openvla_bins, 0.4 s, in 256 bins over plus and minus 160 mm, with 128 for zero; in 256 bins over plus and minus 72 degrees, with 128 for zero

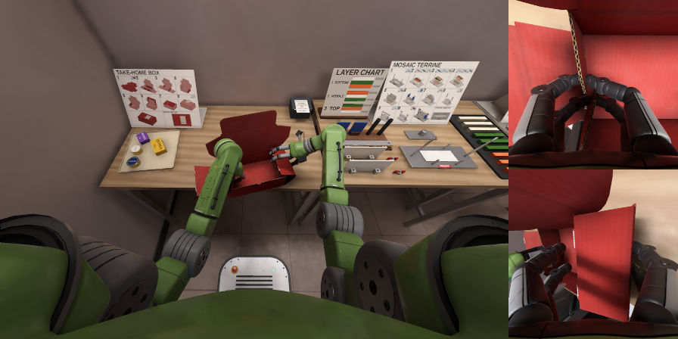R 115 -47 785, -66 28 70, 75 18 64, 93, tips 18 -48 147, 18 62 146, -18 63 147, -18 -45 147. L -98 39 790, -5 38 93, 97 -19 13, 0, tips 19 -5 138, 18 -19 144, -18 -8 141, -18 7 140. Base. Head 0 57. Camera 724, 0 -54 -84

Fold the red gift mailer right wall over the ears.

123 127 133 138 137 129 176 128 132 128 128 128 128 128 128 128 128 133 128 128 128 128 128 128 128 0 128 128 128 128 128 128 128 128 128 128 128 128 128 128 128 128 128
